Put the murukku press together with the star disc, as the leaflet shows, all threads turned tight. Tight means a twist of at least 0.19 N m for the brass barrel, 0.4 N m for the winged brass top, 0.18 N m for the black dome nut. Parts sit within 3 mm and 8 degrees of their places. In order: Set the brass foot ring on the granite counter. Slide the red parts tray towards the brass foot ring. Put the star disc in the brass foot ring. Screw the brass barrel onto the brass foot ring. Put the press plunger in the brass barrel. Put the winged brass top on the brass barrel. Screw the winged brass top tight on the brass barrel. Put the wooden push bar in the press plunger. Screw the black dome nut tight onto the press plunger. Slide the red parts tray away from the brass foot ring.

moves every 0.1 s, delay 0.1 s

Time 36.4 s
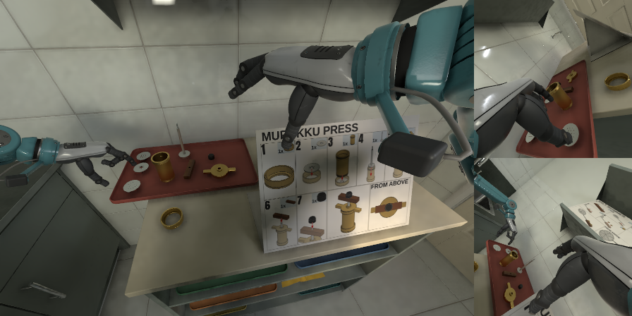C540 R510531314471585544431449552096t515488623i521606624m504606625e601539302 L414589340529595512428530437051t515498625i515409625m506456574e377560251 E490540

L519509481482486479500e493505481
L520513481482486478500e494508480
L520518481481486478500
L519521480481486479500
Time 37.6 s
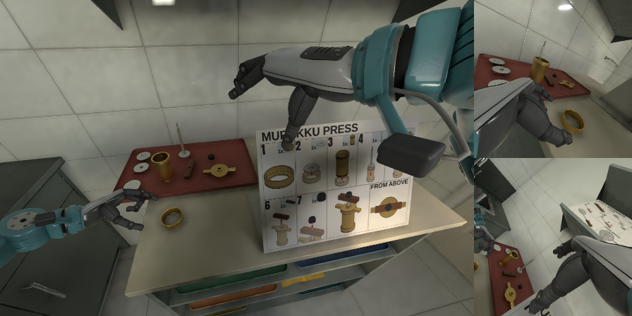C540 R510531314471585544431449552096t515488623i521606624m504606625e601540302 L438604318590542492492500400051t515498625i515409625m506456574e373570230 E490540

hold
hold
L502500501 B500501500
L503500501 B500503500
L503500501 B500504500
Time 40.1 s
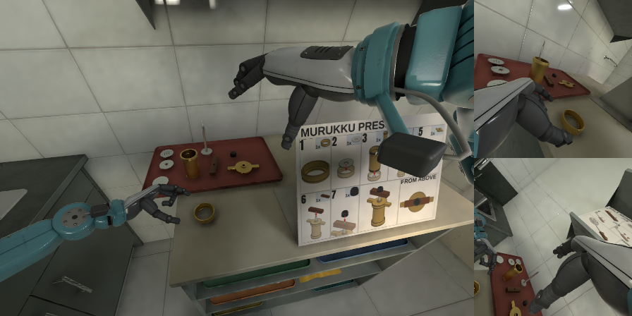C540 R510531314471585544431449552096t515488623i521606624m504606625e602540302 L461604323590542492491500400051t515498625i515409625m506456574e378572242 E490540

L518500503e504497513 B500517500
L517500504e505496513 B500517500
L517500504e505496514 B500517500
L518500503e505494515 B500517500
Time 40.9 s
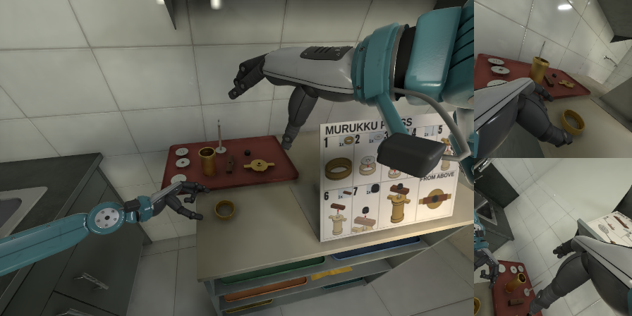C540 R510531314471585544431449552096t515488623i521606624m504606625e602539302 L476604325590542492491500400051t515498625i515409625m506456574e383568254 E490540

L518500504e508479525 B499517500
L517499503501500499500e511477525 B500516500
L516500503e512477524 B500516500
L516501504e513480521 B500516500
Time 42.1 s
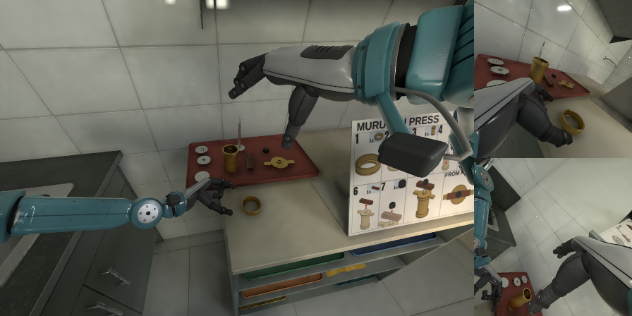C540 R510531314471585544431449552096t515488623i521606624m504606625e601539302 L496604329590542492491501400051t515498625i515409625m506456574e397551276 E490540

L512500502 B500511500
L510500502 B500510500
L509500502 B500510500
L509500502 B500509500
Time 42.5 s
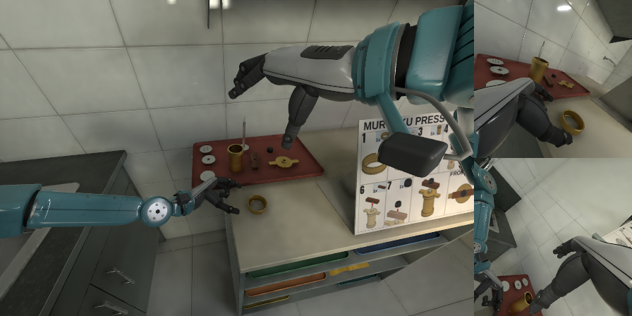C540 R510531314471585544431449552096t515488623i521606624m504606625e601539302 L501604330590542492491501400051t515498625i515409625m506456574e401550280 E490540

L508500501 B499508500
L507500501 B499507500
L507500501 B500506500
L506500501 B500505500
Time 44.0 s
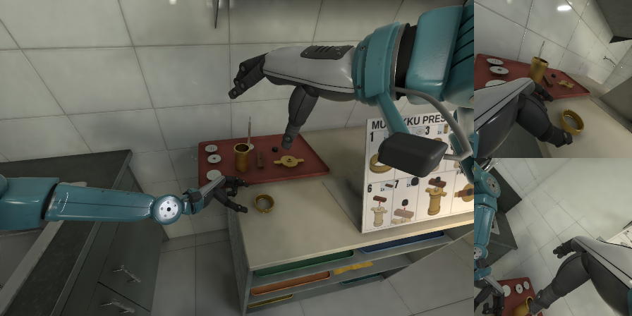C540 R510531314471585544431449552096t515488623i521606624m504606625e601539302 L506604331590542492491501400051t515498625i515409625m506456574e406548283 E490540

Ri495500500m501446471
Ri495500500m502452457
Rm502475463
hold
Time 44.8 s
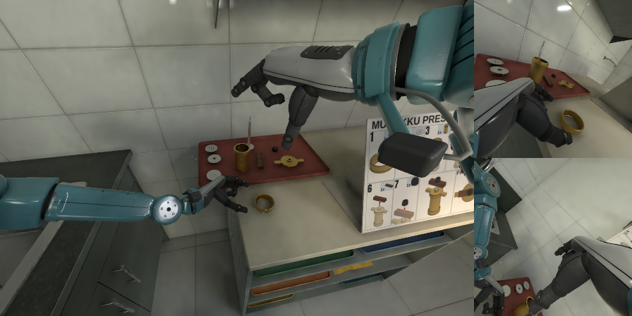C540 R510531314471585544431449552072t515488623i515605624m506543578e601539302 L506604331590542492491501400051t515498625i515409625m506456574e406548283 E490540

R494506517500499499500t500507502i500487502
R486513537t500512501i500484498
R482517549500499498500t500512501i500489496
R480518551500498498500t500510500i500494493
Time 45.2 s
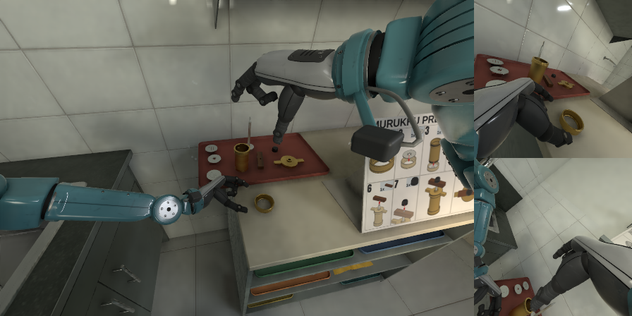C540 R508533321471585544430450552059t515494624i515592625m506544575e599543303 L506604331590542492491501400051t515498625i515409625m506456574e406548283 E490540

R480519550500498498500t500505499i500496493
R481521549500498498500t500502497i500497494
R481525547501498498500t500505492
R481530545501498499500t500504493
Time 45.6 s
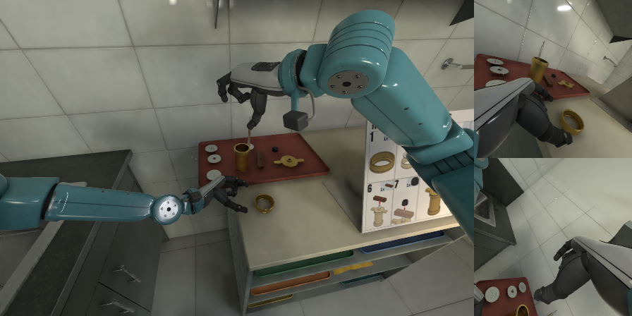C540 R500540339473586542428453550045t515504625i515584617m506544575e592549306 L506604331590542492491501400051t515498625i515409625m506456574e406548283 E490540

R481535541501498499500t500503493
R482540536501498498500t500502499i500498500e484515503
R483545531t500505501i500494499m500500498e485516502
R484548526500498498500t500501497i500501500m501500500
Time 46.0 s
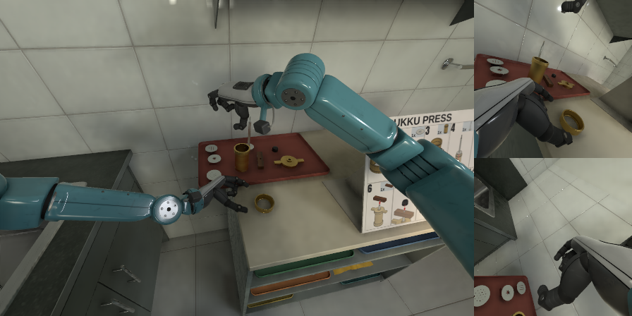C540 R493553357474587542425455548039t515509617i515583615m506544575e585556308 L506604331590542492491501400051t515498625i515409625m506456574e406548283 E490540

R485550522500498498500i500502500m500500501
R485551521501498498500m500500501
R486549519i500501500
R488544516500499499500
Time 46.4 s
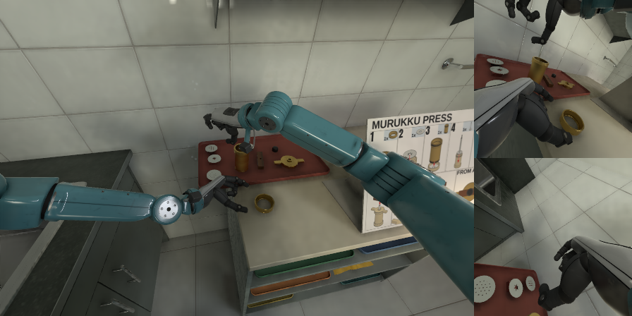C540 R486574368476588541422457546037t516511614i515583615m506544575e578564308 L506604331590542492491501400051t515498625i515409625m506456574e406548283 E490540

R492529510500499499500
R497512504
hold
hold
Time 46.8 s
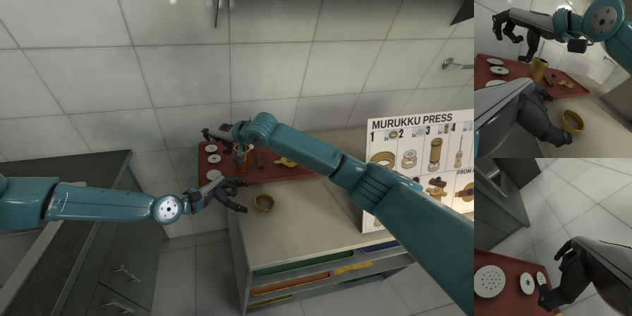C540 R482589374477588541421459544038t515511614i515583615m506544575e574568307 L506604331590542492491501400051t515498625i515409625m506456574e406548283 E490540

hold
R497508505494500497500t500503496i500498497
R495516510488500493500t500507499i501493499m500500499
R493519511485500491500t500501497i500498497
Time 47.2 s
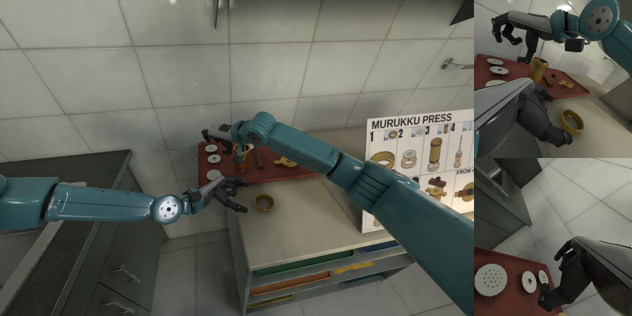C540 R481591375479591536419463547035t515512612i515581613m506544575e572568308 L506604331590542492491501400051t515498625i515409625m506456574e406548283 E490540

R493519511485500491500t500505500i500495499m500500499
R494520511486500492500t500512498i501488497m500500497
R494521511486500492500t500501500i500499500m500500501
R495521509487500493500t500503499i500498499m500500499
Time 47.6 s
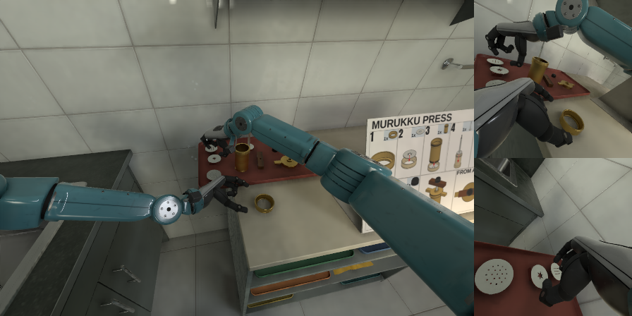C540 R479600379491598515416484552021t515521611i516571611m506544572e558562311 L506604331590542492491501400051t515498625i515409625m506456574e406548283 E490540

R496520507489500493500t500492499i499509499m500500502
R498519505492501495500
R499515502496501497500
R501510500e476490494
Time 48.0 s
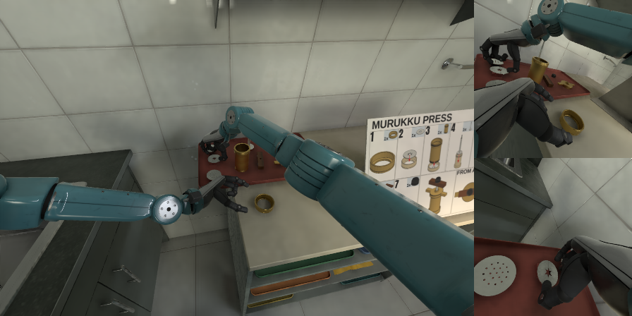C540 R478608380499600500415499553032t515515610i515579610m506544574e538555309 L506604331590542492491501400051t515498625i515409625m506456574e406548283 E490540

R501504501500500499500e487493496
Re495497499
hold
R501500500
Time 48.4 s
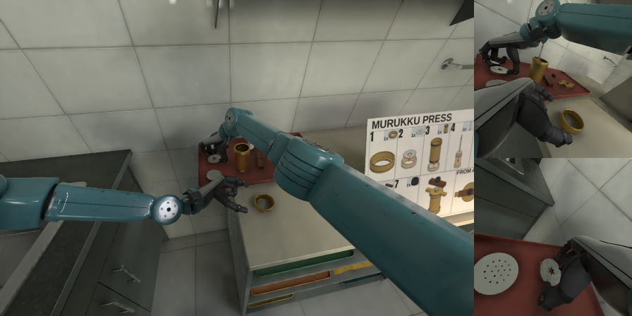C540 R478610381500600500415500553033t515514609i515580610m506544574e531552307 L506604331590542492491500400051t515498625i515409625m506456574e406548283 E490540

Re500500500
hold
hold
hold
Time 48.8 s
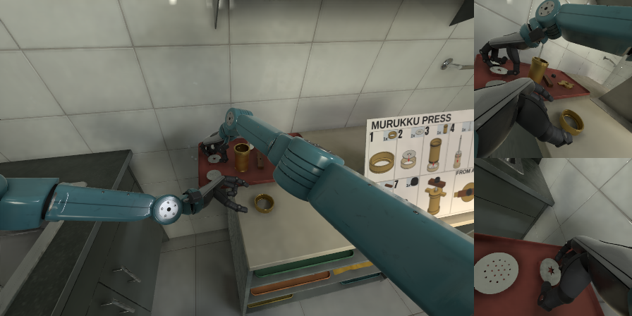C540 R478610381500600500415500553033t515514609i515580610m506544574e531553307 L506604331590542492491501400051t515498625i515409625m506456574e406549283 E490540

Rt501504497i501495497
hold
Rt501504497i501496498
Rt500503499
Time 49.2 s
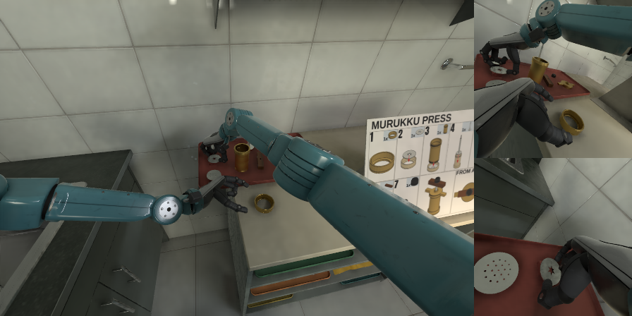C540 R478610381500600500415500553028t517517607i516577608m506544574e531553307 L506604331590542492491501400051t515498625i515409625m506456574e406549283 E490540

Ri500497499m500500499
Rt499504499i500495499m500500497
Rt500504499
Ri500497500m500500497
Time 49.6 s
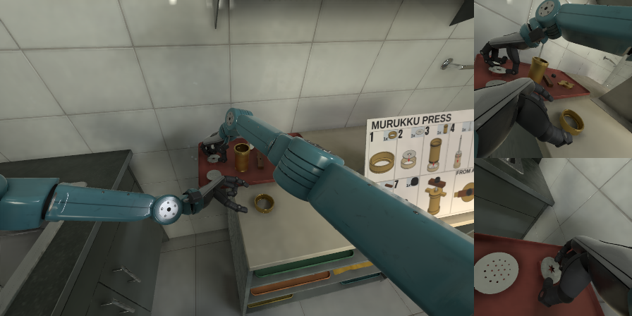C540 R478610381500600500415500553025t516519606i516574607m506544573e531553307 L506604331590542492491501400051t515498625i515409625m506456574e406549283 E490540

Rt500499501i500499501m500500502
Rt500502501i500496501m500500503
Ri501495500
Rt501504500i501495500
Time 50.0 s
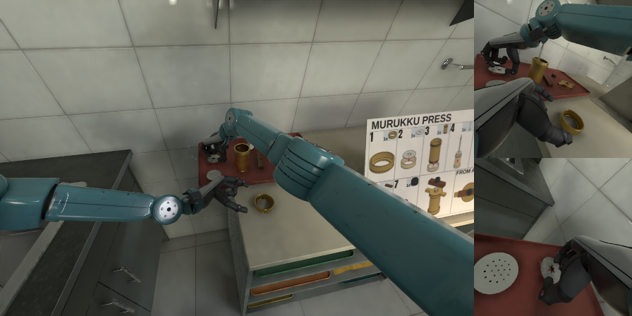C540 R478610381500600500415500553020t516522607i517570608m506544574e531553307 L506604331590542492491501400051t515498625i515409625m506456574e406549283 E490540

Rt501504500i501495500
R500500500t501502500i500498501
Rt499493500i498511500e496497499
R500499500t498488503i497519502e490493497
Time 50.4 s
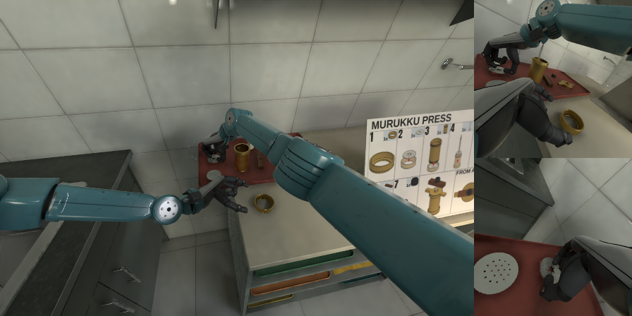C540 R478610381500600500415500553014t517525607i518565608m506544574e531553307 L506604331590542492491501400051t515498625i515409625m506456574e406549283 E490540

Ri497520502e489493496
Rt499494502i498510502
Ri500499500
Ri501495500
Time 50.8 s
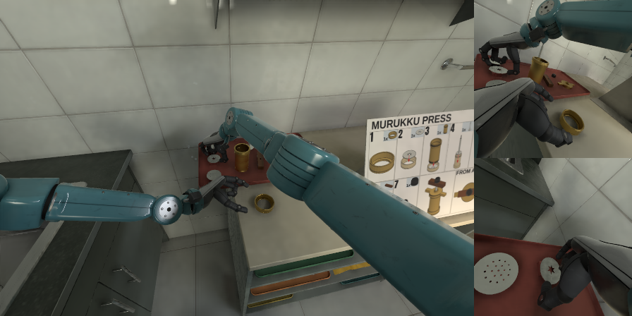C540 R478610381500600500415500553035t515514610i515586610m506544574e528551306 L506604331590542492491501400051t515498625i515409625m506456574e406549283 E490540

R499499500
R498500500e508505503
Re509507503
R500502500
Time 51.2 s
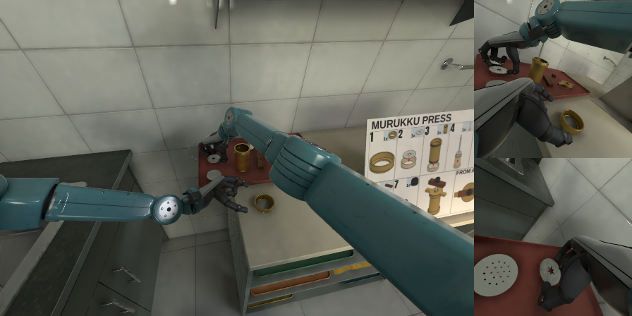C540 R478610381500600500415500553034t515513610i515581610m506544574e529551306 L506604331590542492491501400051t515498625i515409625m506456574e406548283 E490540

R499502499
R500503499
hold
hold
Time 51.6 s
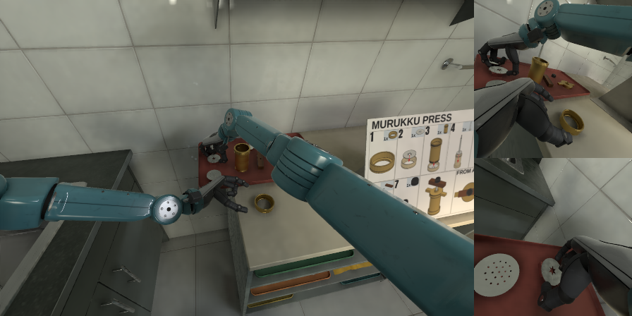C540 R477611380500600500415500553034t515513610i515581610m506544574e531552307 L506604331590542492491501400051t515498625i515409625m506456574e406548283 E490540

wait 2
Ri500499499
Rt501504497i501494497
hold
Rt501505498
Rt500499500
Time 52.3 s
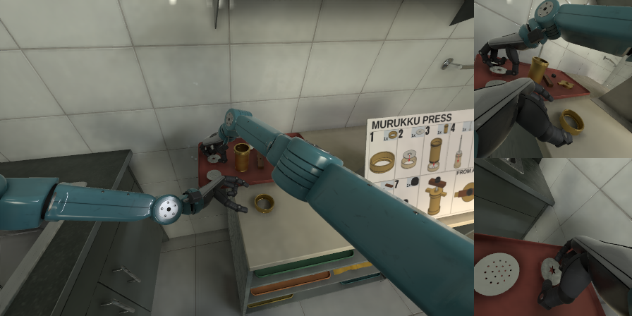C540 R478611380500600500415500553029t516516607i516576608m506544574e531553307 L506604331590542492491501400051t515498625i515409625m506456574e406548283 E490540

Rt500501500i500497499m500500498
Rt500503500i501496499m500500497
Rm500500497
Rt500505499i501495499m500500497
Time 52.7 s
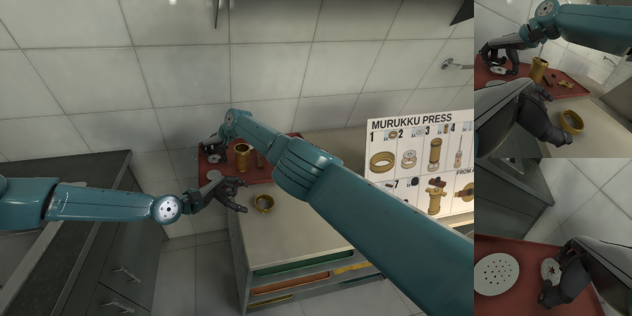C540 R478610380500600500415500553029t516516607i516576607m506544572e531553307 L506604331590542492491501400051t515498625i515409625m506456574e406548283 E490540

Rm500500497
Rt500504499i500495499m500500497
Rm500500497
R500500500
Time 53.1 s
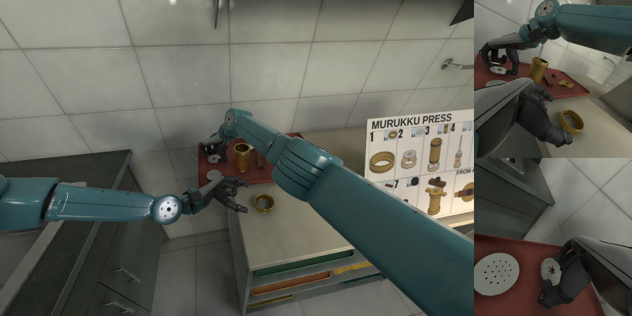C540 R478610380500600500415500553028t516517607i516576607m506544568e531553307 L506604331590542492491501400051t515498625i515409625m506456574e406548283 E490540

R499495500m500500497
R499488502
R500474502
R500461500
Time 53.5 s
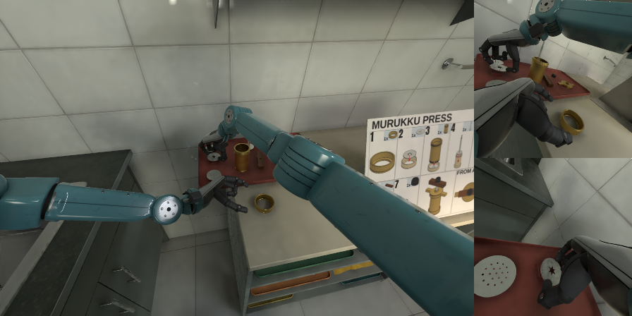C540 R477607381500600500415500553028t516517607i516576608m506544565e531552307 L506604331590542492491501400051t515498625i515409625m506456574e406548283 E490540

R503452498
R505451494e526485509
R511463487e539493509
R517477480
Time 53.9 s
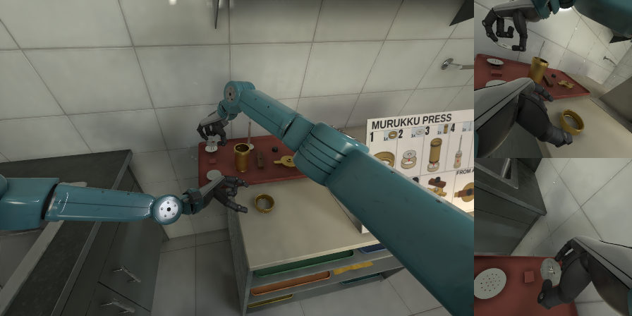C540 R479588379500600501415500553028t516517607i516576608m506544565e541548311 L506604331590542492491501400051t515498625i515409625m506456574e406549283 E490540

R522487475
R527492468
R533498461
R536500458
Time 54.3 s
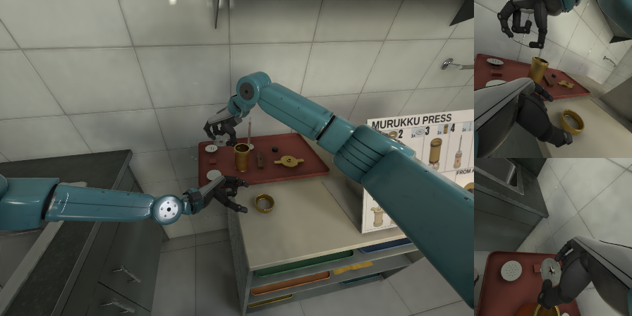C540 R489583367500600501415500553028t516517607i516576608m506544565e562550313 L506604331590542492491501400051t515498625i515409625m506456574e406549283 E490540

R536501459
R535501459e549505486
R535501459e546502483
R535500459
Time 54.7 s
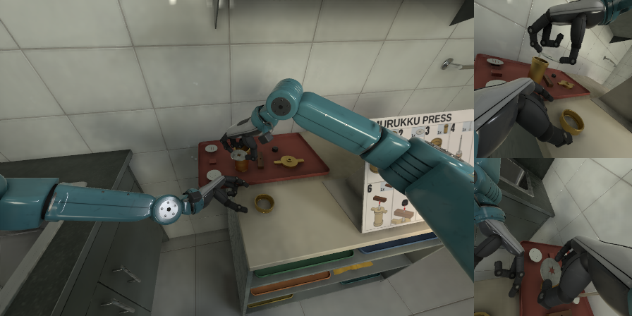C540 R504583350500600501415499553028t516517607i516576608m506544565e585554308 L506604331590542492491501400051t515498625i515409625m506456574e406548283 E490540

R534504460
R531515464
R526528471
R517540481
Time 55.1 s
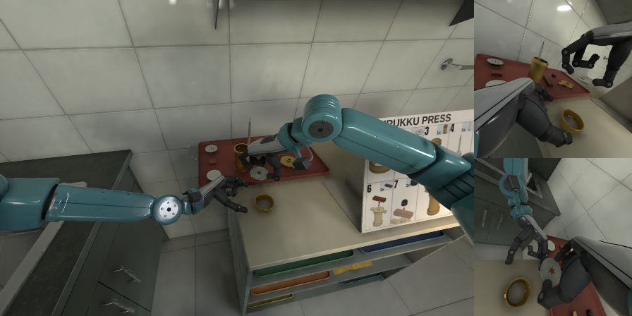C540 R517587334500600501415499553028t516517607i516576608m506544565e602556299 L506604331590542492491501400051t515498625i515409625m506456574e406549283 E490540

R509545489
R505542494
R503532497
R502518499
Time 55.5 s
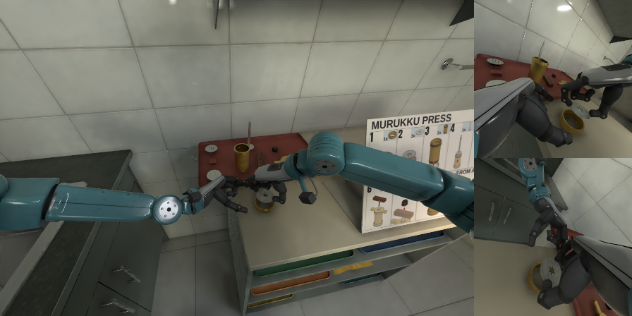C540 R521604330500600500415500553028t516517607i516576608m506544565e609563292 L506604331590542492491501400051t515498625i515409625m506456574e406549283 E490540

hold
hold
R499502501
R499505502
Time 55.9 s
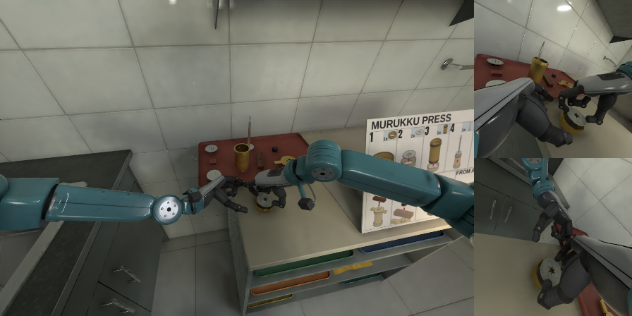C540 R522607330500600500415500553028t516517607i516576608m506544565e609565291 L506604331590542492491501400051t515498625i515409625m506456574e406549283 E490540

R499506501
R500505500
hold
hold
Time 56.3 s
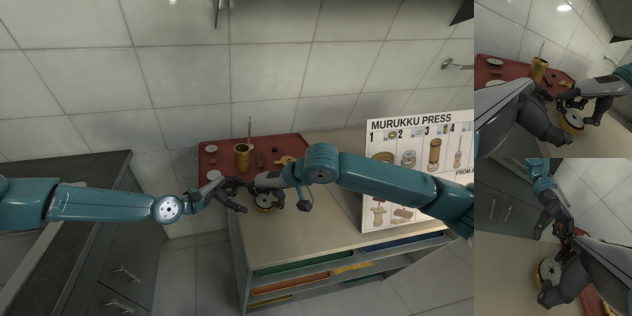C540 R521610330500600500415500553028t516517607i516576608m506544565e609566291 L506604331590542492491501400051t515498625i515409625m506456574e406549283 E490540

hold
Rt499502499i500497499
Rt500499500i500499500
Ri500501500
Rt500498500i500502500
Rt499496503i499505503m500500503
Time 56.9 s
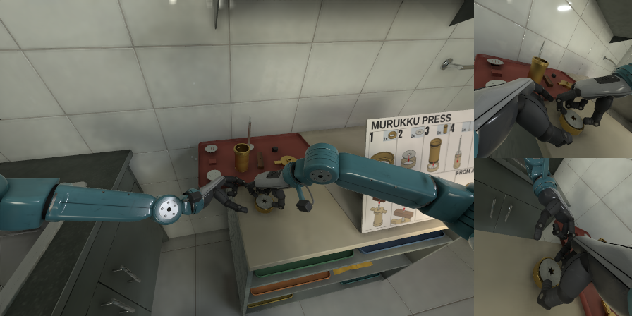C540 R521610330500600500415500553029t516516607i516576608m506544565e609566291 L506604331590542492491501400051t515498625i515409625m506456574e406549283 E490540

Rt499497503i499504504m500500506
Rm500500506
Rm500500505
hold
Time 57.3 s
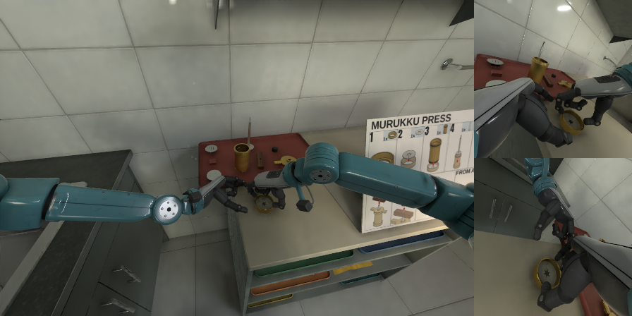C540 R521609330500600500415500553034t515513610i515581611m506544570e609566291 L506604331590542492491501400051t515498625i515409625m506456574e406549283 E490540

R500500500
R500499500
R500497500
R499485503502499500500e501491503
